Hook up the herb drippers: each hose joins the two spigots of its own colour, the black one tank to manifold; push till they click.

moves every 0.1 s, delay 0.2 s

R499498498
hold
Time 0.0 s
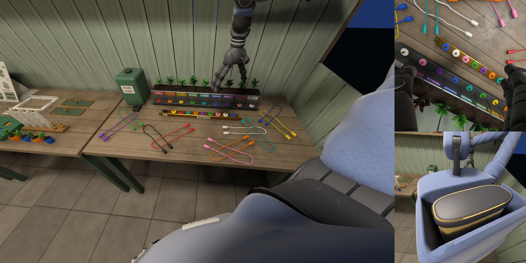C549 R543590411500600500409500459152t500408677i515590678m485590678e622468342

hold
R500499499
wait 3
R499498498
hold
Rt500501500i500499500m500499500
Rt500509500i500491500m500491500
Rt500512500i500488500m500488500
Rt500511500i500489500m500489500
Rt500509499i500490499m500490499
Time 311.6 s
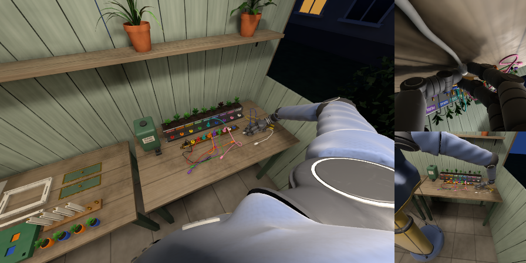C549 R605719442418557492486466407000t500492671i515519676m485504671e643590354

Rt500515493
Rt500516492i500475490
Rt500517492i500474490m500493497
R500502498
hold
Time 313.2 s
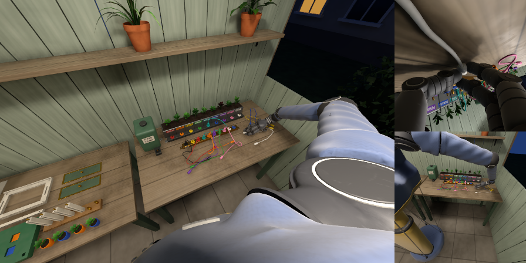C549 R606717441418557492485466407000t500492672i515518678m485502672e645588352

Rt500504499i500484494m500503501
Rm500503501
Ri500485494
Rt500507497i500484494m500500501
R500498499
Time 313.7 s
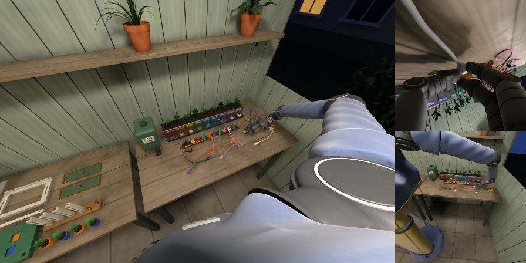C549 R606714441419557492485466407000t500489674i515517678m485505674e646586352

R500502499
R499506498
R498508498
R499507499
R500504499
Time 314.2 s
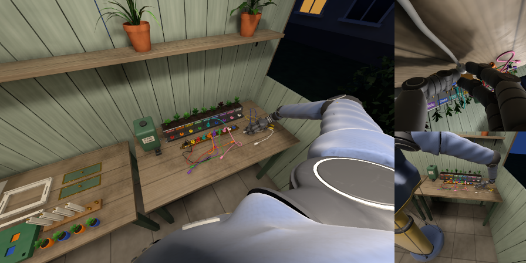C549 R606716441419557492485466407000t500489675i515517678m485505675e645588353

R499501498t500506498i500488496
Rt500502500i500496499
Rt500499500i500501500m500501500
Rt500498500i500502500m500503500
Rt500497499i500503499m500504500
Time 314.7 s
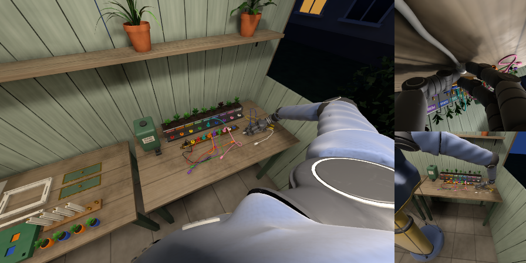C549 R606718442418557492486466407000t500488675i515518678m485505675e644590353

Rt500496500i500504500m500505500
Rt500490501i500508500m500513502
Rt500487502i500509501m500513503
Rt500485503i500504501m500511503
Rt500485503i500498500m500506501
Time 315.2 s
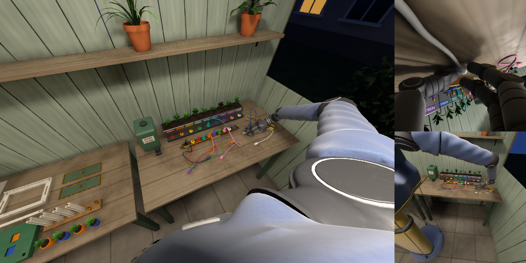C549 R606719442418557492486466407012t500485674i515524678m485514676e644590353

Rt500485504m500503501
Rt500485504
Rm500501501
Rt500485505m500501500
R500500499t500484505
R499495499t500483505
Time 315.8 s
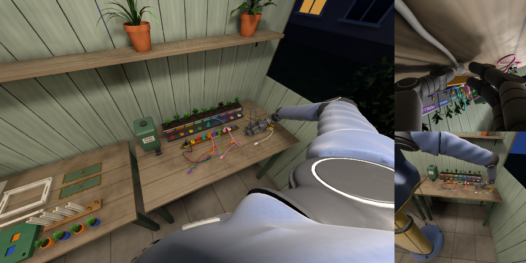C549 R606718442418557492486466407022t500479674i515524678m485523678e644590354

R498490499
R497481499t500488503
R497474498t500497501
R498476498t500509498
R498482498t500512497
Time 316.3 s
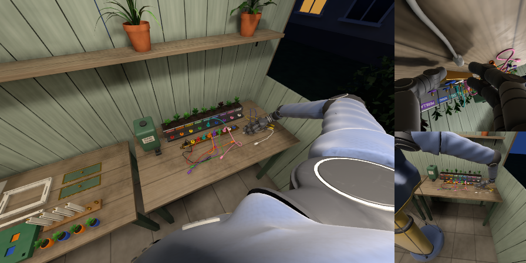C549 R605711441419557492485466407039t500462679i515524678m485523678e648583351

R498487498t500510498
R499488499t500505499
R499485499
R499482499
R500485498
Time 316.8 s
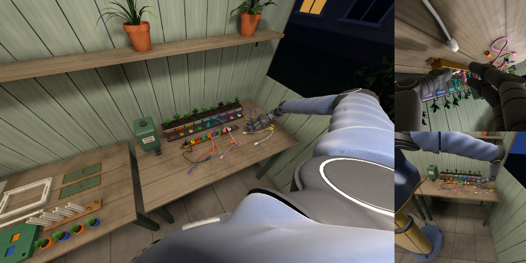C549 R604704441419557492485466407027t500474677i515524678m485523678e651577350

R500489499
R499494499
hold
hold
R499502497
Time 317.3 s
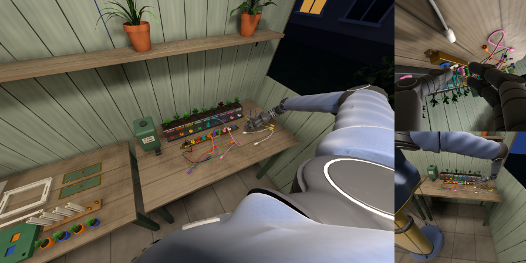C549 R605699441419558492485466407026t500474677i515524678m485523678e652574349

R499505496
R500507497500497500500
R500507497500494500500
R499506498500494500500
R499505498500495500500
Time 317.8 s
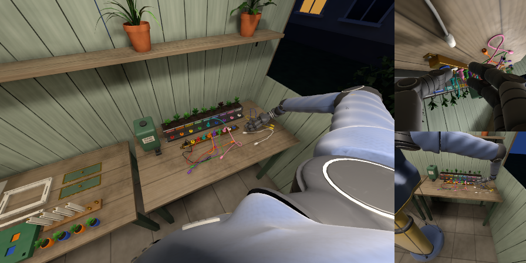C549 R605703441419557488490466407026t500474677i515524678m485523678e648577353

R499504497500497500500
R499504497
R500502497
hold
hold
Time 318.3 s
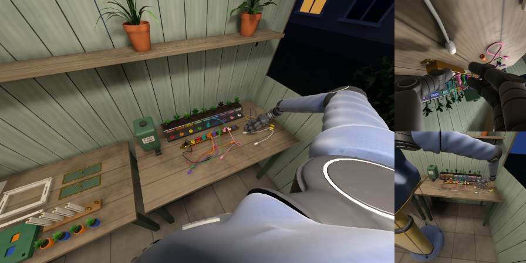C549 R605707440419557484494466406026t500474677i515524678m485523678e645579355

hold
R499501499
R500504499
R501509500501502499500
R501512501501504499500
R500514499500504500500
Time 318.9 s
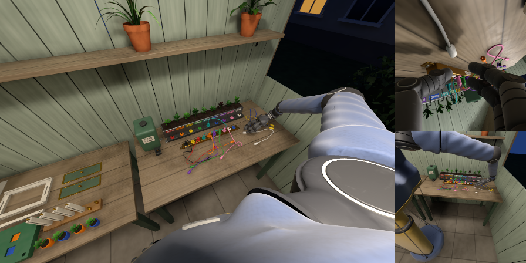C549 R605710440420558485493466406026t500474677i515524678m485523678e644582355

R500514499500503500500
R500513499
R499510499t500501500
R499506498t500505498i500496499m500497499
R499505498t500509497i500492498m500492498
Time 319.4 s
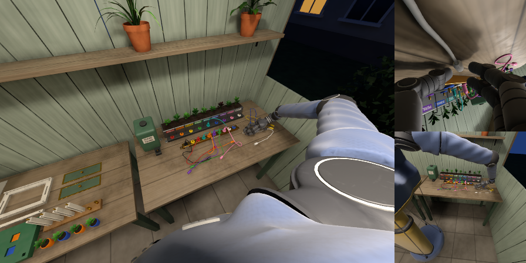C549 R606717441419557489489466406024t500477676i515524678m485523678e642589355

Rt500517493i500485495m500486495
Rt500524489i500480492m500479492
R500501497t500521490i500479492m500482493
Rt500516492i500477491m500487495
Ri500476491m500493498
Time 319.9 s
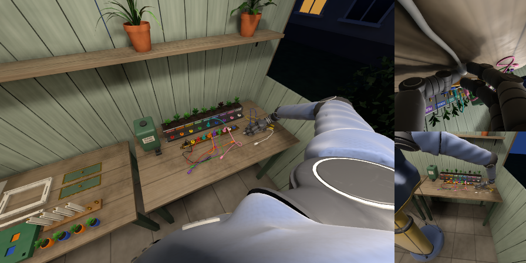C549 R606719441419557489489466406000t500491671i515519677m485504671e641590355

Rt500515493i500475490
Rt500516493m500494498
Ri500475490
hold
R501501497t500517492i500474490m500493497
hold
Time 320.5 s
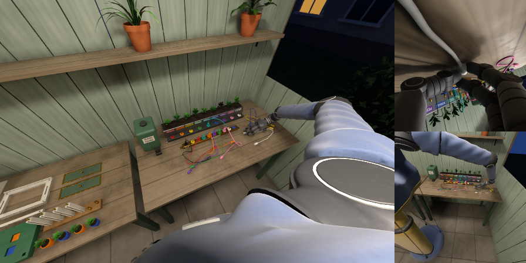C549 R606719441419557489489466407000t500491672i515518677m485503672e641590355

R501501497t500518491i500473488m500492496
hold
R501501497
R502501498
hold
R501499497i500471487m500492496
R500496497
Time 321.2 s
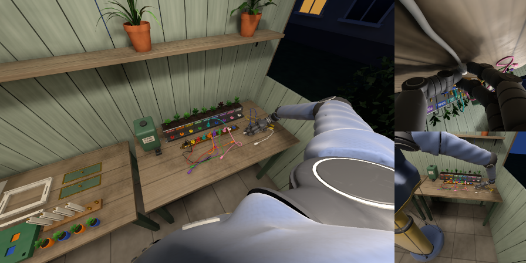C549 R607718442419557489489466407000t500492672i515518678m485502672e641591356

R500492498
R500487498t500516492i500473488m500493497
R499486498t500511495i500477491m500497499
R499488499t500506498i500481493m500501501
Rt500503499i500484494m500503501
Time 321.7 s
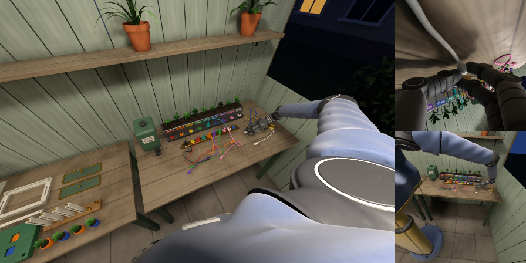C549 R607715441419558489489466407000t500491673i515518678m485502673e644586354

Rt500504499m500503501
R499498499t500506498
hold
Rt500508496m500499500
hold
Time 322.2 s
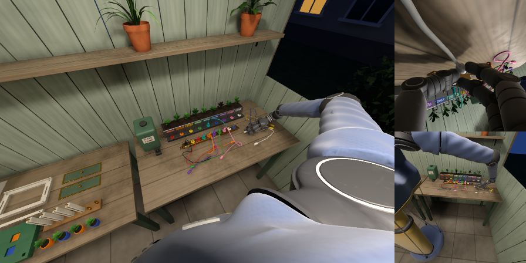C549 R606714441419558489489466407000t500488675i515517678m485505674e644586354

R500497498
R500496498
R499497499
hold
hold
